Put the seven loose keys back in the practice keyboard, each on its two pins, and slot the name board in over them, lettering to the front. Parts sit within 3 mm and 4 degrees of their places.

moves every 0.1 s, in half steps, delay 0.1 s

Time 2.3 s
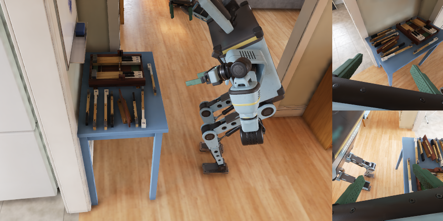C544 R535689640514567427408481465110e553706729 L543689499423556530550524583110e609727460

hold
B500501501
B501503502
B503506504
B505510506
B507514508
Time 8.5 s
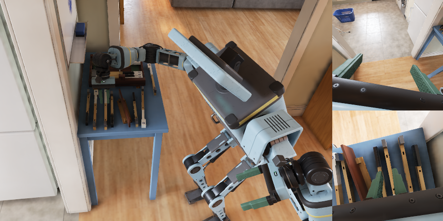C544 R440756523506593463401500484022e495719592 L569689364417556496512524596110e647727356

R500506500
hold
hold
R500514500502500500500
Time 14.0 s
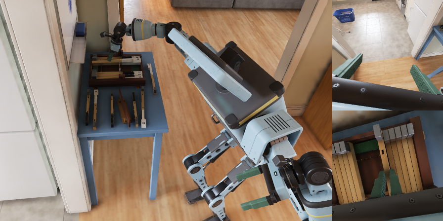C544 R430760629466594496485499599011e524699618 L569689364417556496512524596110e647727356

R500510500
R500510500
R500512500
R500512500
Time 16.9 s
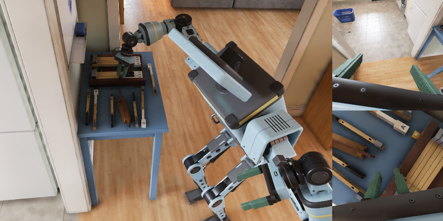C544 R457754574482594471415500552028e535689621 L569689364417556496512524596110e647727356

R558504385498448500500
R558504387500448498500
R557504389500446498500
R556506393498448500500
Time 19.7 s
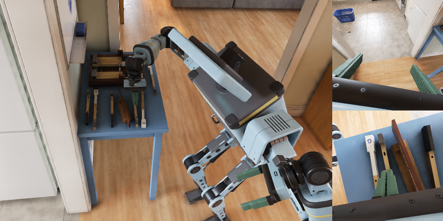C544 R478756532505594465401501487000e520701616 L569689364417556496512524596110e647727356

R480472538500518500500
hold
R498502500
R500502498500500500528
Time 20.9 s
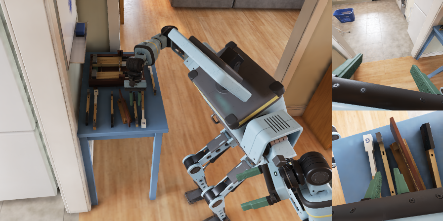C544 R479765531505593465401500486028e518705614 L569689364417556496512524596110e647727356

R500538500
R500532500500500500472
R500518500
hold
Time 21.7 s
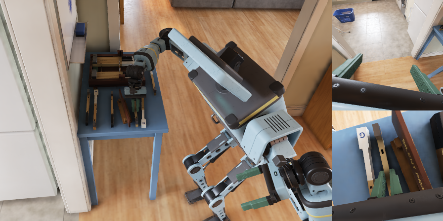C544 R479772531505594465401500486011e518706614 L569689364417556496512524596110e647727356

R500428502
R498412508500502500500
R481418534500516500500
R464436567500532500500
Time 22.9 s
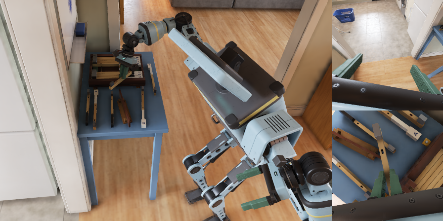C544 R454750579479594473421500561011e536686621 L569689364417556496512524596110e647727356

R439498618500556500500
R439498618500556500500
R439500618502556500500
R442502613502554499500
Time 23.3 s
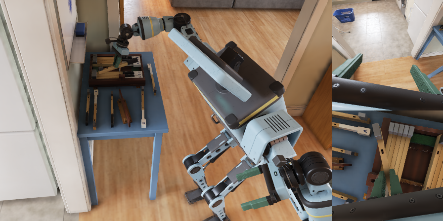C544 R440749605471594484453500588011e532688620 L569689364417556496512524596110e647727356

R450506599502548499500
R461514579500538500500
R476526545500522500500
R490534516502510500500
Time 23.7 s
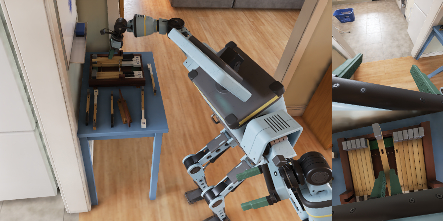C544 R431751625468594494483500599011e525695618 L569689364417556496512524596110e647727356

R498524501
R500508498
hold
hold
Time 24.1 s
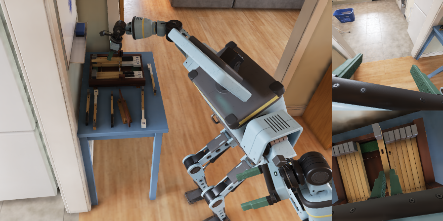C544 R430755626467594496485499599011e524696618 L569689364417556496512524596110e647727356

hold
R500500500
R500502500
R500504500
R500506500
R500508500
R500510500
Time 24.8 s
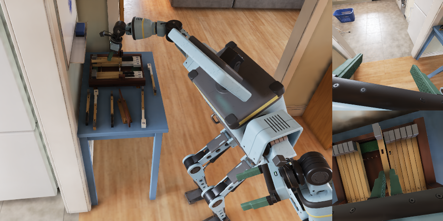C544 R430756626467594496485499599011e524696618 L569689364417556496512524596110e647727356

R500510500
R500510500
R500512500
R500512500
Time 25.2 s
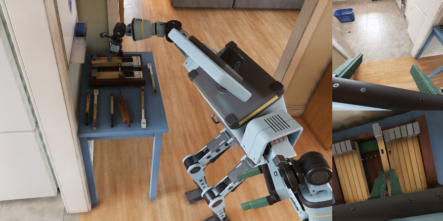C544 R430759626467594496485499599011e524697617 L569689364417556496512524596110e647727356

R500510500
R500510500
R500510500
R500512500
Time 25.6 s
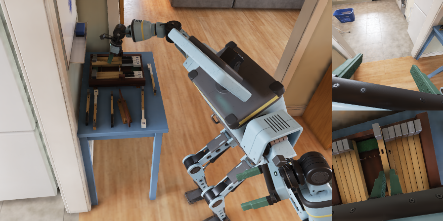C544 R430761626467594496485499599011e524697617 L569689364417556496512524596110e647727356

R502512500
R500512500
R500510500500500502500
R500508500499498504500
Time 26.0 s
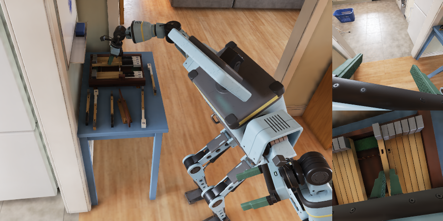C544 R430764626467594496485499599011e523698617 L569689364417556496512524596110e647727356

R502504500
hold
hold
hold
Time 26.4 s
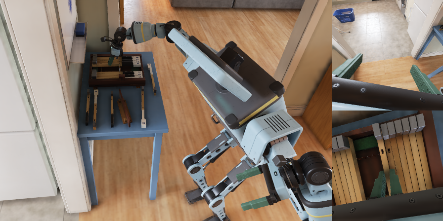C544 R431765626466594495485499599011e524697618 L569689364417556496512524596110e647727356

R500500500500500500513
hold
hold
hold
R500490500
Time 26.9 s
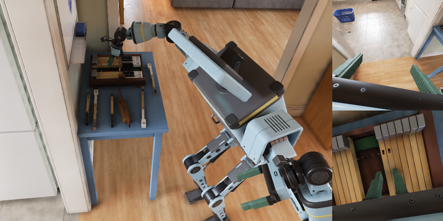C544 R431765626466594495485499599024e524697618 L569689364417556496512524596110e647727356

R500472500
R500452492500496500504
R498436475500490500500
R496444443501476502500e505498503
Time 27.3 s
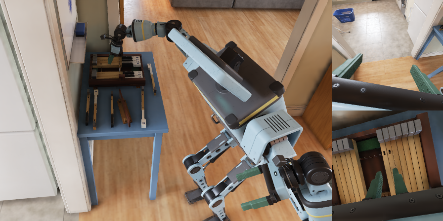C544 R431758625466594495483499598028e525695618 L569689364417556496512524596110e647727356

R495472408503460505500
R495496383505450505500
R495506377505448503500
R495504375505446505500
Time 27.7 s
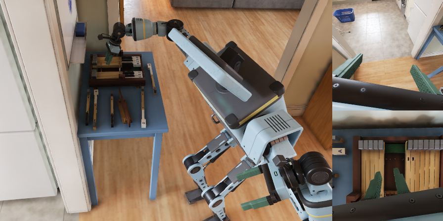C544 R429752604466593487454496589028e524697618 L569689364417556496512524596110e647727356

R495504377505446505500
R494504379503448505500
R495504377501448504500
R496502377500446506500
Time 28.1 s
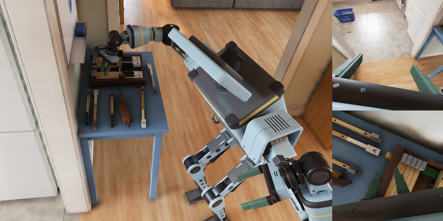C544 R428753578470593477424491564028e517705614 L569689364417556496512524596110e647727356

R496504377500446506500
R496504377500448506500
R497504375500448508500
R496502377498446508500
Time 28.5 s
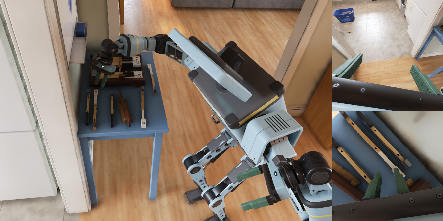C544 R427754551477592467405487529028e506716604 L569689364417556496512524596110e647727356

R496504377499446506500e447534435
R497512390499452506500
R498524411500462506500
R500534442501476504500
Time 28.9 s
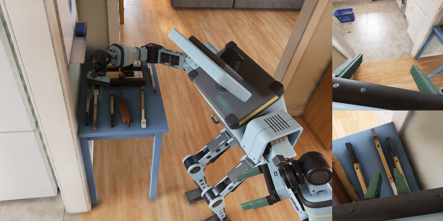C544 R427756526487590459402482493028e495722590 L569689364417556496512524596110e647727356

R500536475500490502500
R499528498
R500514502
hold
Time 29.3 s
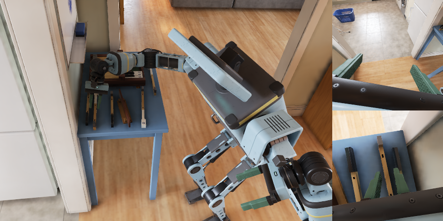C544 R427762521489590458403481485028e495725588 L569689364417556496512524596110e647727356

hold
hold
R500514502501500494500
R498530501501500488500
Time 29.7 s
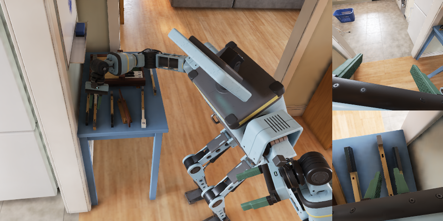C544 R427764522490591459403482485028e494725588 L569689364417556496512524596110e647727356

R498534500504500478500
R500532500505500472500
R500528500504500478500
R500526500501500488472
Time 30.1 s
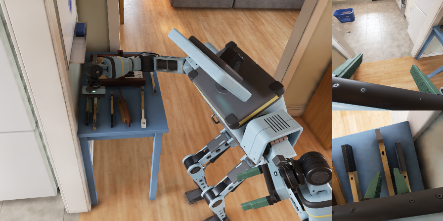C544 R426771522505592461401499485028e491727580 L569689364417556496512524596110e647727356

R502516500
hold
hold
R500498500
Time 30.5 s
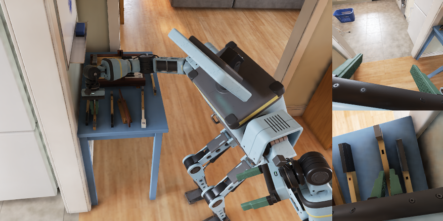C544 R427773522507592461401501485011e490728580 L569689364417556496512524596110e647727356

R500486500500500506500
R498474500498500514500
R498468500495500526500
R500466500494500531500
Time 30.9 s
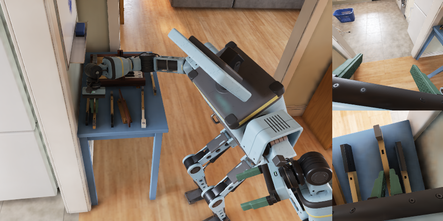C544 R426768521497591460402490485011e493727584 L569689364417556496512524596110e647727356

R500446502495500526500
R499426506498502514500
R500422533499514504500
R501436566499530496500
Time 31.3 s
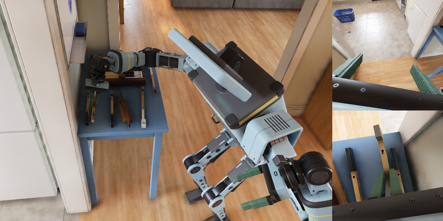C544 R426755524484590459403478490011e496722591 L569689364417556496512524596110e647727356

R503462600498544493500
R505486619498554491500
R506500630501558490500
R506500630501558490500
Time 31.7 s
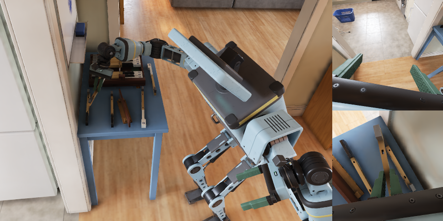C544 R427750548475590466405484527011e507714605 L569689364417556496512524596110e646727356

R506500630500556492500
R506498630498556493500
R506498630496558493500
R506498628496558493500
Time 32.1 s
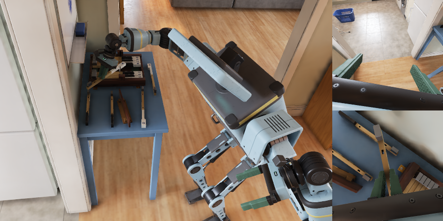C544 R428750576467592476424490565011e519702615 L569689364417556496512524596110e646727356

R506498628495556495500
R506498630495558495500
R506500628493558494500e524478510
R505500623493554494500
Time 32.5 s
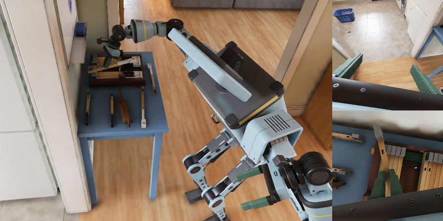C544 R430749604464592487458496591011e526694618 L569689364417556496512524596110e647727356

R506506605495546497500
R507516584497538497500
R504526549499522498500
R501530519
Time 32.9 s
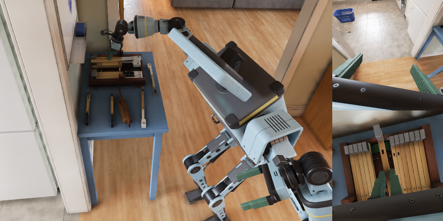C544 R431752622463593494485500599011e528693619 L569689364417556496512524596110e647727356

R500522502
hold
R500500498
R502500499500502500500
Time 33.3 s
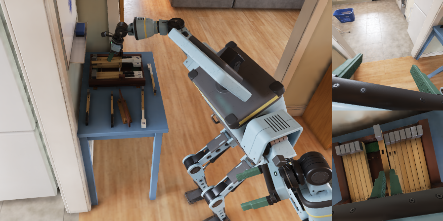C544 R431755622463593495485500599011e527693619 L569689364417556496512524596110e647727356

hold
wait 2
R500500502
R500502502
R500504502
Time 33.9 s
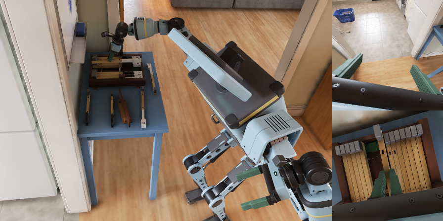C544 R431755623463593495486500599011e527693619 L569689364417556496512524596110e647727356

R500506500
R500508500
R500510500
R500510500
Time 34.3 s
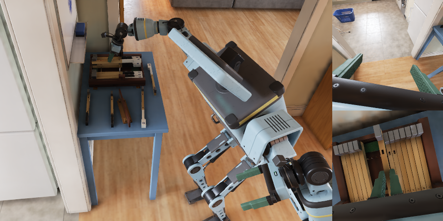C544 R431757623463593495486500599011e527693619 L569689364417556496512524596110e647727356

R500510500
R500510498
R500510500
R500510500
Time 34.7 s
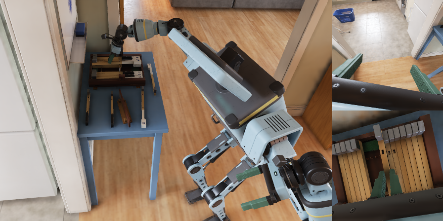C544 R431759623463593495486500599011e527694619 L569689364417556496512524596110e647727356

R500510500
R500512500
R500512500
R500510500
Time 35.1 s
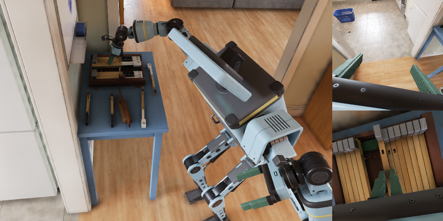C544 R431762623463593495486500599011e526695618 L569689364417556496512524596110e647727356

R500510500
R500510500500500502500
R502510500499500504500
hold
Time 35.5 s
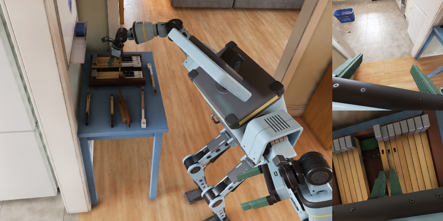C544 R431764623462592495486500599011e527695619 L569689364417556496512524596110e647727356

hold
hold
R500500500500500500513
hold
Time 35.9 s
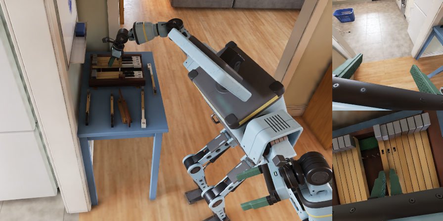C544 R431765623461592495486500599014e527694619 L569689364417556496512524596110e647727356

hold
hold
R500488500
R500468500
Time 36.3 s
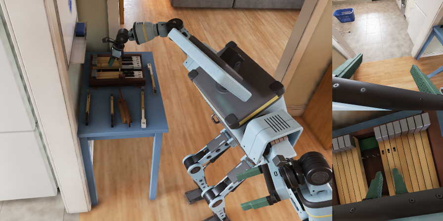C544 R431764623461592495486500599024e527694619 L569689364417556496512524596110e647727356

R499450487500506500526
R500438469500518500500
R501450447502532500500
R502478426502542500500
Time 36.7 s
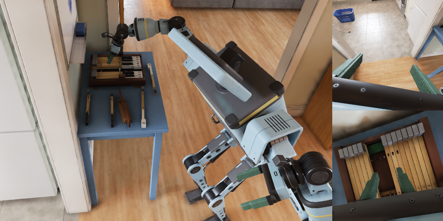C544 R431753616461592500498499600050e529690619 L569689364417556496512524596110e647727356

R502502414500548500500e485518496
R502510403500554500500
R502508397500558502500
R505508394500562502500
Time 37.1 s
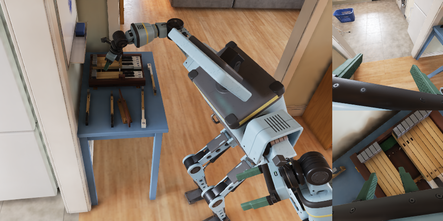C544 R432753596463592516536499593050e523697617 L569689364417556496512524596110e647727356

R506510388500568502500
R506510382502570500500
R507510378502570500500
R507506386502564500500e414562401
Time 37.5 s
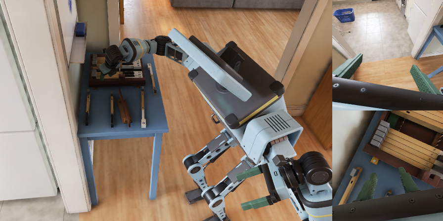C544 R433755571474591532576499565050e505720602 L569689364418556496512524596110e647727356

R508506403502554500500e429522414
R507504417502548500500e442494427
R498510419502544500500e446474430
R482514417502544500500e445472418
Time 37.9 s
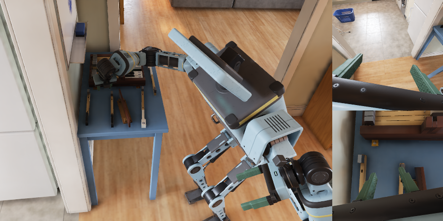C544 R434757551487590541595499532050e491720585 L569689364417556496512524596110e647727356

R461518426500536500500e449476410
R440522452500520500500e461476420
R434522477500508500500e472484433
R445518490
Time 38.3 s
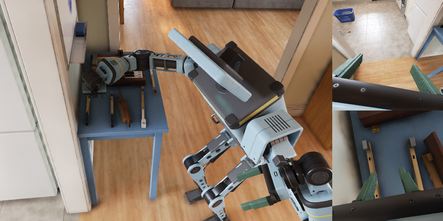C544 R423761540495590544599499514050e482715568 L569689364417556496512524596110e647727356

R462512494
R482506499
hold
hold
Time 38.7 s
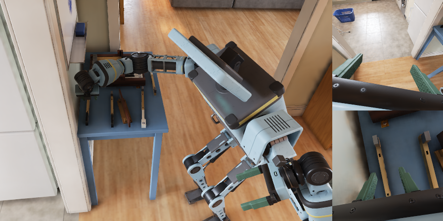C544 R418762539495590544599499514050e481715563 L569689364417556496512524596110e647727356

hold
R500516502
R499530504
R499542506
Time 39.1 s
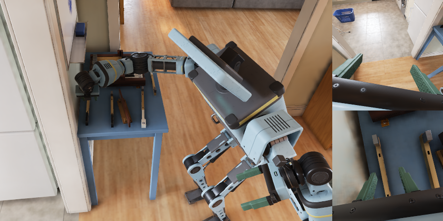C544 R418766540495590543599499515050e481717563 L569689364417556496512524596110e647727356

R497542503
R500538502
R500530500500500502468
R500518500
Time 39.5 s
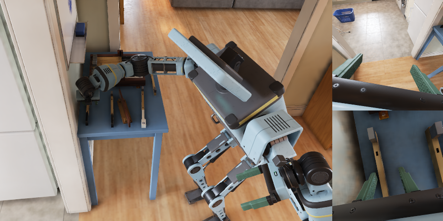C544 R417774540494590543599499515042e482720563 L569689364417556496512524596110e647727356

hold
hold
R500498500
R500492500
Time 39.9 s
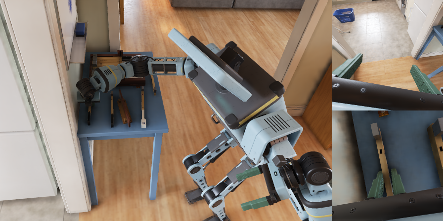C544 R417774540494590543599500515018e482720563 L569689364417556496512524596110e647727356

R500486500
hold
R500498500500500500482
R500500500
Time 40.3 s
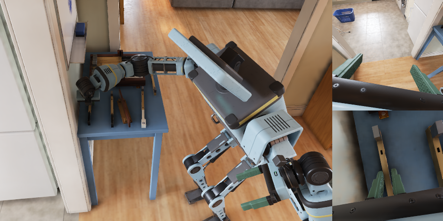C544 R417773540494590543599500515016e482720563 L569689364417556496512524596110e647727356

hold
hold
R500496500
R502480500
R510462501
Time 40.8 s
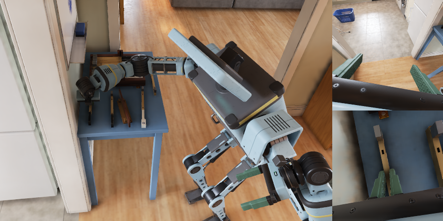C544 R417772540494590543599499515011e482719564 L569689364417556496512524596110e647727356

R530444506
R549432511e511468552
R564430514498498500500e515452564
R573436523500494498500e523442572
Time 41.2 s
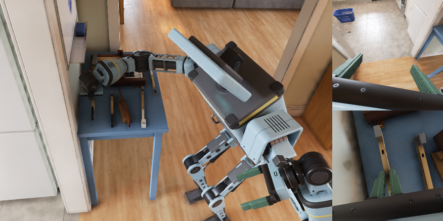C544 R425760542493590543599500515011e484712574 L569689364417556496512524596110e647727356

R559450550500478498500e539450589
R540466578499460498500e557468601
R516482599499446498500
R499492609500438498500
